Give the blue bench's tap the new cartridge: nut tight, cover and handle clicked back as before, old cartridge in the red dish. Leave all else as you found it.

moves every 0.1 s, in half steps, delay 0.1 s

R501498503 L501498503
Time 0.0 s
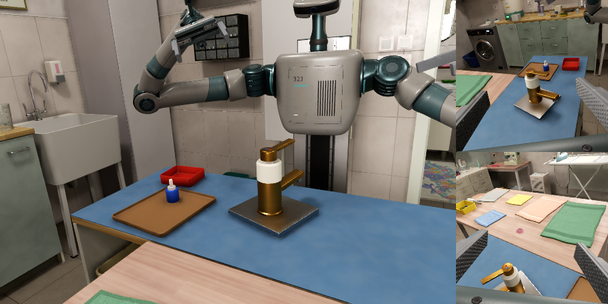C517 R480495467516535408405530495128e417534552 L608515425405528509510502600128e695573445

B495501501
B483502505
B468503509
B455505513
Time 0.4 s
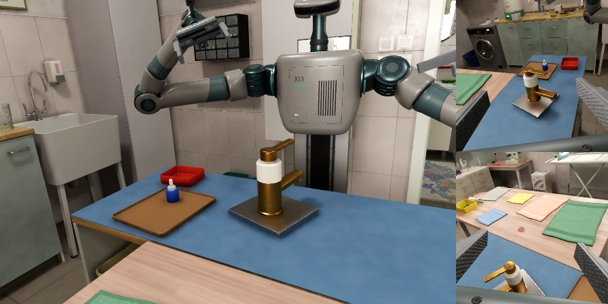C517 R482496469517536408405530494128e418534553 L611515428405529508509501600128e698573448

B447506515
B446506515
B452505513
B464504511
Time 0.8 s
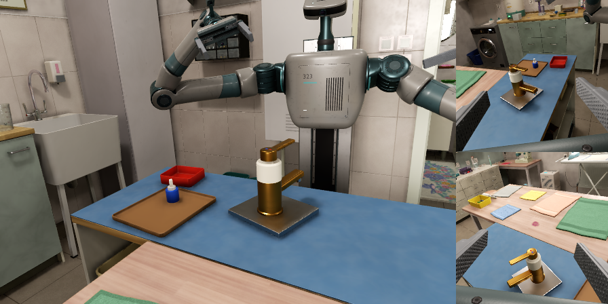C517 R499494487521535409405529489128e429534565 L629515452404528503504502600128e713573472

R494504494 B479502507
hold
hold
hold
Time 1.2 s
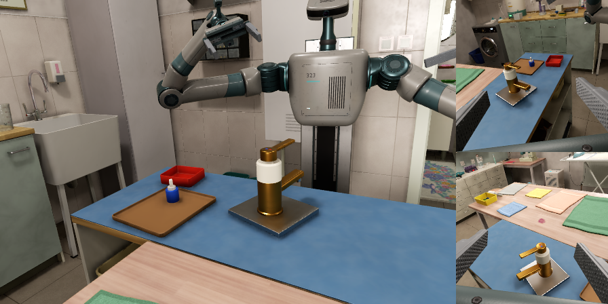C517 R504495492522535409405530488128e435534571 L634515459404528502502502600128e720573485

hold
hold
hold
hold
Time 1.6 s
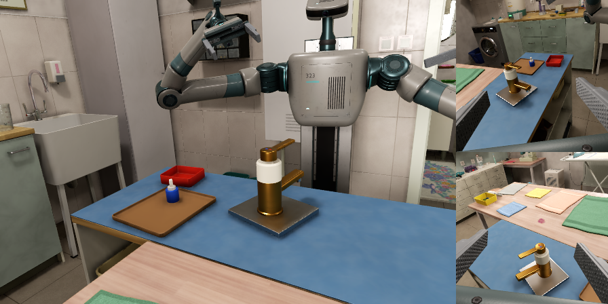C517 R503495491523535409405530488128e434534571 L634515458404528502503502600128e720573484

L498500499
hold
hold
hold
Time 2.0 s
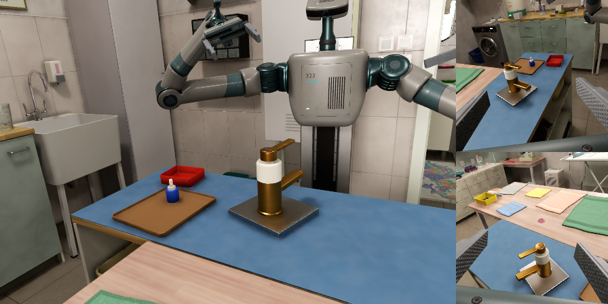C517 R503495491523535409405530488128e434534571 L634515458404528502503501600128e720573484

R503506491504504501460 L490506499501502498460
R505516474507510504460 L475516492499504496460
R510532446514520507460 L451530481501508492460
R515546425521528512482 L431544472499512489466
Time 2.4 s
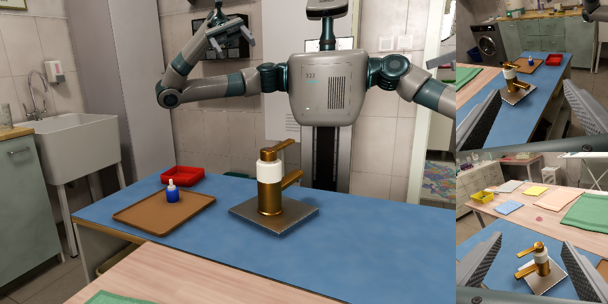C517 R503497489520537409405529491087e435533568 L632516457405530503504501600082e719573484

R520558410528534512500e545444374 L413558464500514487500e470500471
R523568402530538512500e548426385 L402566460501516485500e430508446
R526576399532540511500e548410402 L395570460499518483500
R526582399533540509500e554406411 L391570459498518482500
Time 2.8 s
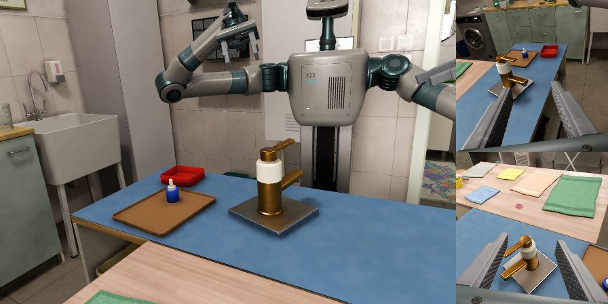C517 R507506474501552414404523513070e440525551 L618526451407536511512500599058e713572478

R525586403533540507500e558404416 L388572458498518482500
R525588407532540507500e566406419 L388574456496518482500
R527590410532540505500e574408420 L388574456495518484500
R528592412532540505500e585410417 L390572456495516484500
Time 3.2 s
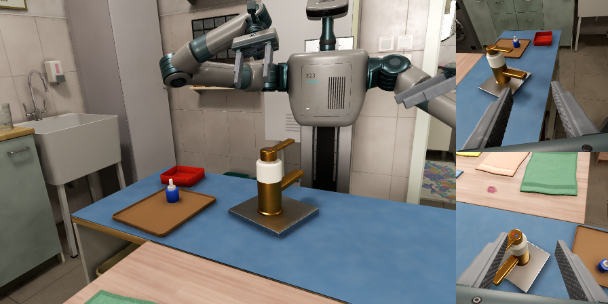C517 R511520458481566427408515537070e449510536 L600537444413545521523500597058e697574468

R530596411532542500500e595426412 L390572456495516484500
R532598414530542498500e602442410 L390572456493516483500
R532598418528538497500e603474408 L389574454493518483500
R531590426525534496500e595502414 L389572454493518483500
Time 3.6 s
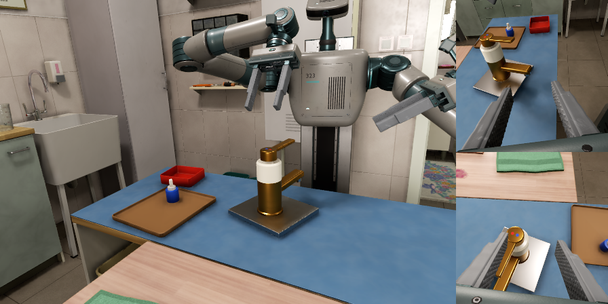C517 R516536443467578447419506559070e463497522 L583549437420553528533500595058e681574461

R528574442521526494500 L389572454491518482500
R521556458515518494500 L390572456491518482500
R514532477508510496500 L390572456491516484500
L391572454491516484500
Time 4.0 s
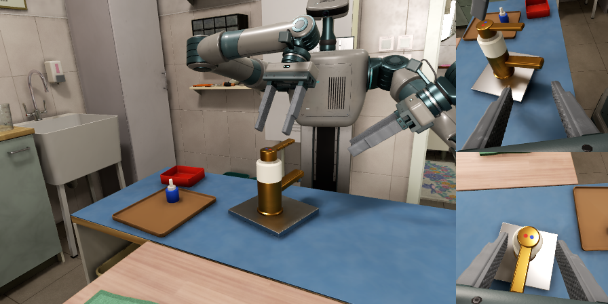C517 R520548433462584461429500570070e476497511 L565561430429561534543499590058e664571456

R503504499501502498500 L391572454491516484500
L392570452491518484500
L399568455490516486500
L409562458489514488500
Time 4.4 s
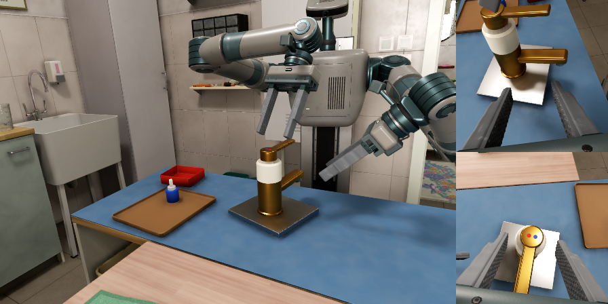C517 R520549432462584462430500571070e478499509 L548573422438568538552499585058e645564452

L429548467491510490500
L448534478492508491500
L470520488
hold
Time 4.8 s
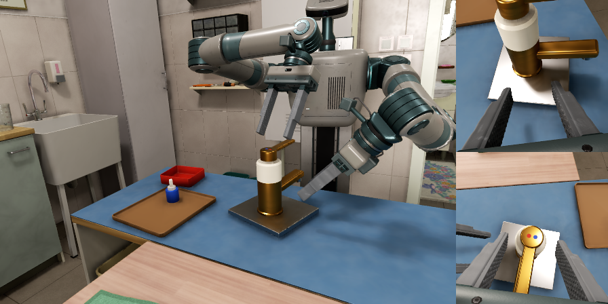C517 R520549432462585462430500571070e478499509 L536580417444573540557499582058e629556452

hold
hold
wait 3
R501496503 L501496503
R501496504
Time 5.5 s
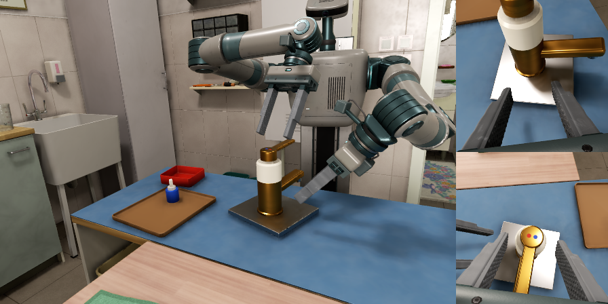C517 R520549432462585462430500571070e478499509 L535581417445574539558500582058e627554452

L502496505
hold
hold
hold
hold
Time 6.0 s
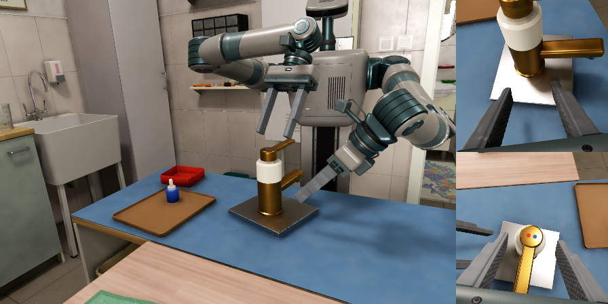C517 R520549433462585462430500571070e478498509 L535581417445574539558500582058e627554452

R497508497 L491508508
R492522491 L482522515
R486536485500498500500 L466544524499498502500
R482544483 L456558531
R482542483 L454562535
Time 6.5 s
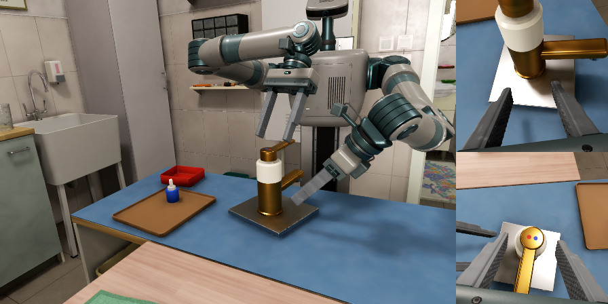C517 R519551431462585462429500571070e478500509 L533584418445574539557500582058e626556453

R486534487 L460556531500498500500
R487528489 L473548523
R490524492 L487540513
R494516494 L496534507
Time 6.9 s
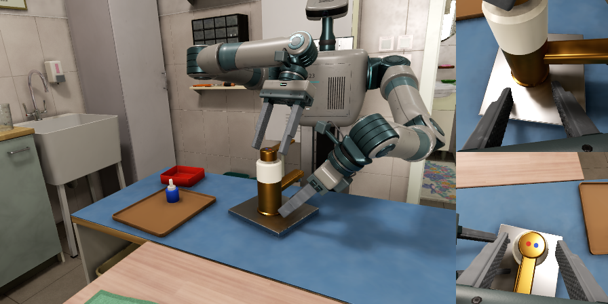C517 R516558429462585462429500570070e476504508 L526594423444574538557500582058e623562456

L499530504
Le489514509
L499530502
hold
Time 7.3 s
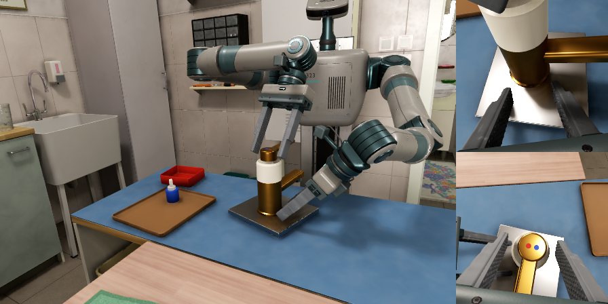C517 R516560428462584462429500570070e476506508 L526595423444573539556500583058e623563456

hold
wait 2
L499530504497500497500
R499500497
R497500497
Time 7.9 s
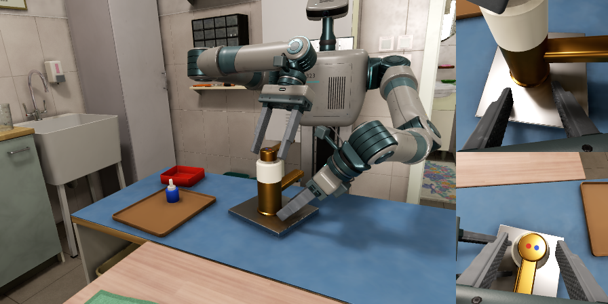C517 R516560428462584462429500570070e476506508 L526595423443573539556500583058e622563457

hold
hold
hold
R500500500500500500460
R500500500500500500460
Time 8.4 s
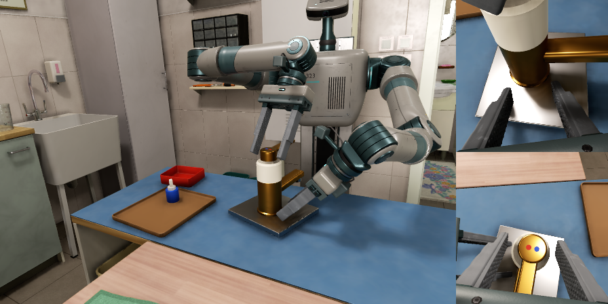C517 R515560428462584462429500570070e476506508 L526595423443573539556500583058e622564457

R500500500500500500460
R501500498500498500490
R500498500498498499490 L499530504
R500488500500500500490
R500476500
R500460500
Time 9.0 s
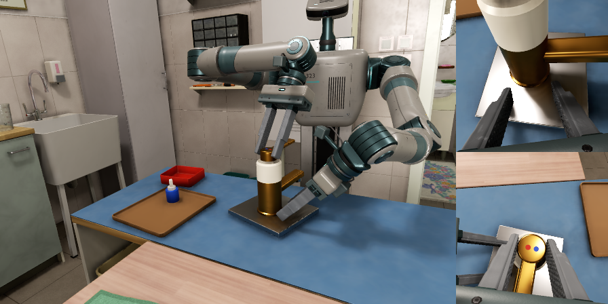C517 R515560428462584462429500570040e476506508 L526595423443573539556500583058e622564457

R501444498498498499500
R499424497497496501500
R492406497495492502500
R476446496499488502500
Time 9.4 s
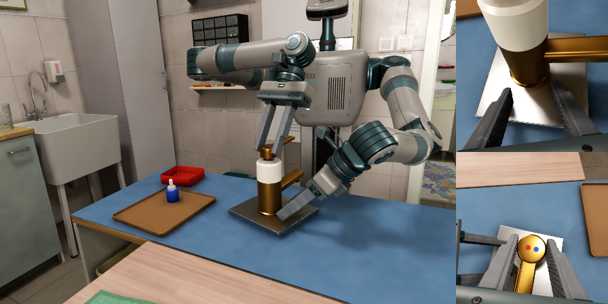C517 R515554427463585462429500570040e476503509 L526595423443572539556500583058e623564456

R451478488500484500500
R428508482500482500500e452512534
R408536479500480500500e439530543
R398568478500476500500e431548548
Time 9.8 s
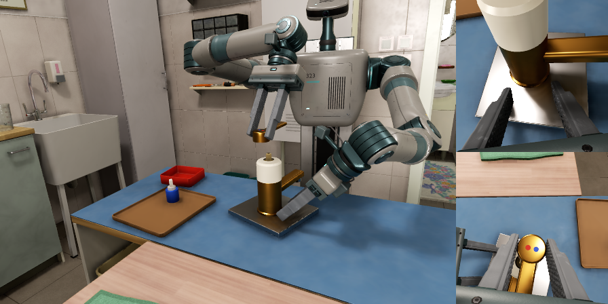C517 R509548426465584459423500564040e472501513 L526595423443573539556500583057e622564457

R398590478500474500500
R407606481500472500500
R417616482500472500500
R427624484500474500500
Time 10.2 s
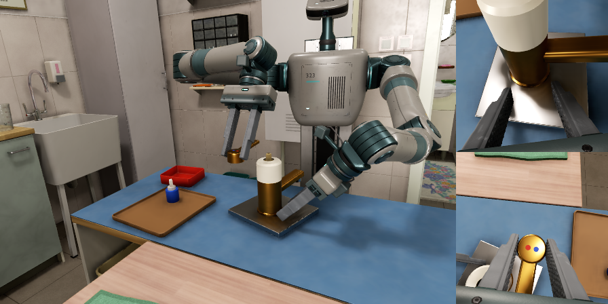C517 R494560423471584455415500553040e462509520 L526595423443573539556500583057e622563457

R433628486500474500500
R441628486500476500500
R449622489500478500500e476566528
R467606493498480499500e485556518
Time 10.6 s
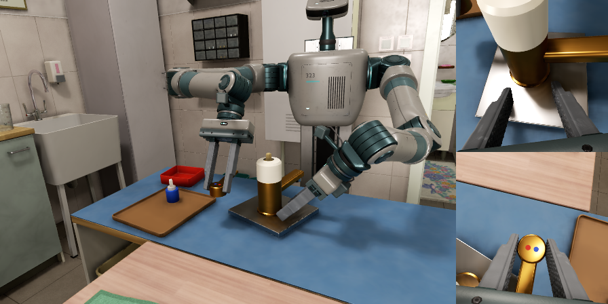C517 R482580420478585451409500541040e455522527 L526595423443573539556500583057e622563457

R480584497498484499500e491544514 Le496512507
R492562499
R497544501
R498524499
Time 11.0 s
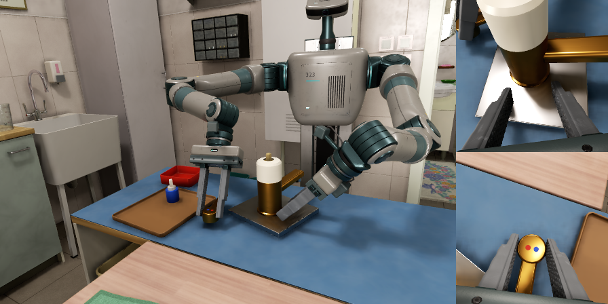C517 R478595419483584449405500532040e452529530 L526595423443573539556500583057e622563457

hold
hold
hold
hold
R500502500502500501538
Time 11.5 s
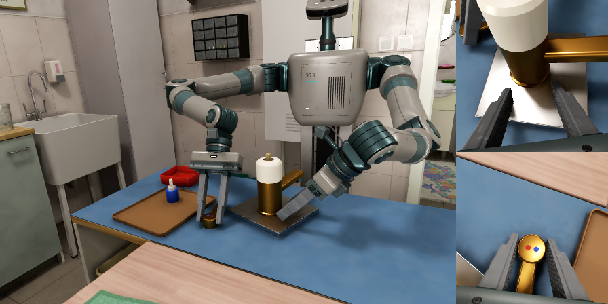C517 R478598419484584449405500531040e452531530 L526595423443573539556500583057e622563457

hold
hold
hold
R501498498
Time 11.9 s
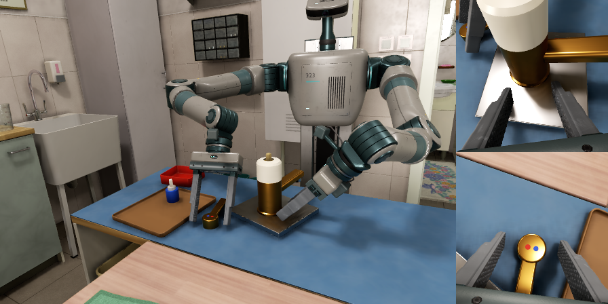C517 R478599419483584449405500531078e452531530 L526595423443573539556500583057e622563457

R501486498
R501470498
R500442500498496499500
R502416501497494501500
R508392501497490501500
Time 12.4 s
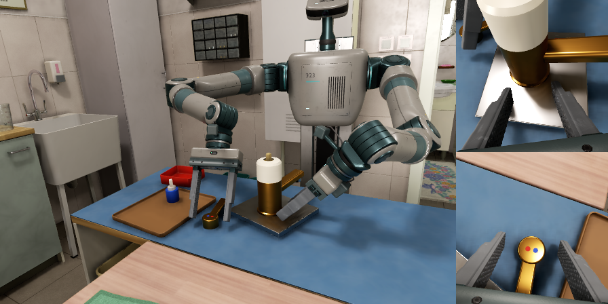C517 R478595419484584449405500531078e452529530 L526595423443573539556500583057e622563457

R520380503497488501500e498440506
R542376508496486501500e502438501
R563384513496486501500e508436496
R585398518496486501500e511446491
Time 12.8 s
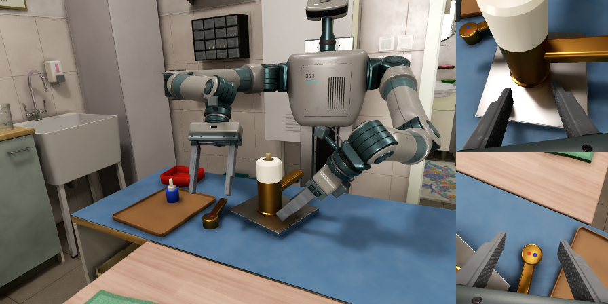C517 R480577420486583446403500525078e451521531 L526595423443573539556500583057e622564457

R600412522497486501500
R614430524497486501500
R620444526498488499500
R616462527498488499500
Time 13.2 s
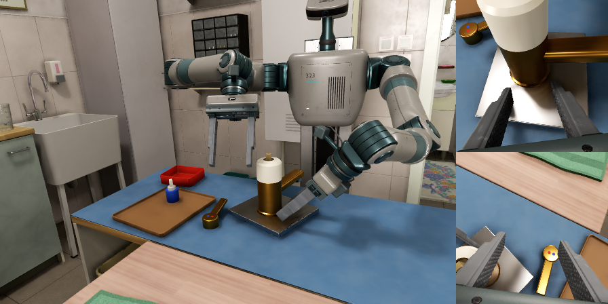C517 R495562423490582443402500517078e453512530 L526595423443573539556500583057e622563457

R604484523498488499500
R581514517496488501500
R557540511496490499500
R532560507498492499500e500530494
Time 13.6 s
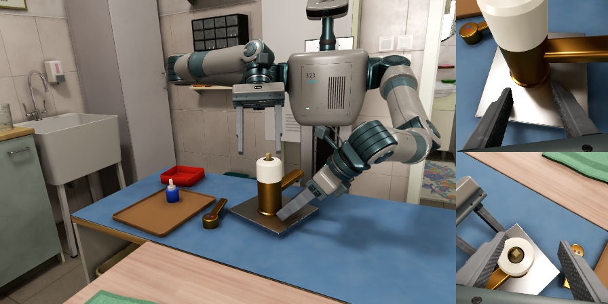C517 R512557426493581441401500511078e457510525 L526595423443573539556500583057e622563457

R516568503498494499500
R508564503
R502554501
R500534500
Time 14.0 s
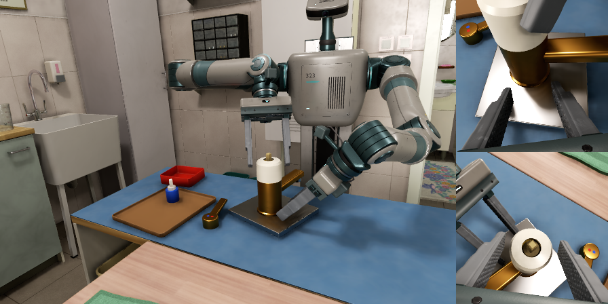C517 R517567427495580440400500507078e457515525 L526595423443573539556500583057e622564457

hold
hold
hold
R500502500
